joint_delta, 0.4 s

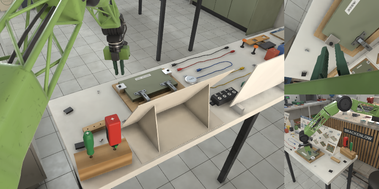R joints 0 71 63 -9 55 6, 1056 -33 91, -15 -13 -98, 1 -99 13, 18. Torso joints 867. Base. Camera 154 -231 776, 75 7 -66, 13 -99 3

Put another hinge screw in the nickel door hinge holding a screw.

R459604303504809381500 B500500500
